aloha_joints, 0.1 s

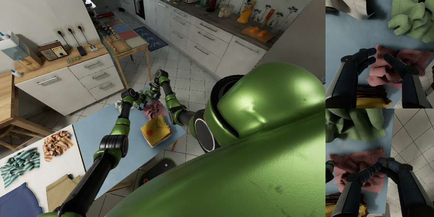R joints 19 29 68 39 -111 76, 606 -331 871, 0 0 -100, 8 -100 0, 0, tips 0 -3 143, 12 4 145, -12 4 145. L joints -34 40 47 33 -63 122, 602 -191 861, 0 0 -100, 13 -99 0, 16, tips 0 17 146, 12 -16 147, -12 -16 147. Torso joints 658. Base. Camera 92 -42 1649, 43 -30 -85, -58 -82 0
[-0.587, 0.705, 0.820, 0.581, -1.092, 2.132, 0.13, 0.000, 0.017, 0.146, 0.012, -0.016, 0.147, -0.012, -0.016, 0.147, 0.327, 0.505, 1.195, 0.683, -1.932, 1.332, 0.00, 0.000, -0.003, 0.143, 0.012, 0.004, 0.145, -0.012, 0.004, 0.145, 0.658, 0.000, 0.000, 0.000]

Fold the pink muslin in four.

[-0.589, 0.730, 0.744, 0.602, -1.061, 2.084, 0.22, 0.000, 0.023, 0.146, 0.012, -0.022, 0.147, -0.012, -0.021, 0.147, 0.333, 0.508, 1.192, 0.683, -1.935, 1.328, 0.00, 0.000, -0.002, 0.143, 0.012, 0.003, 0.145, -0.012, 0.003, 0.145, 0.658, 0.000, 0.000, 0.000]
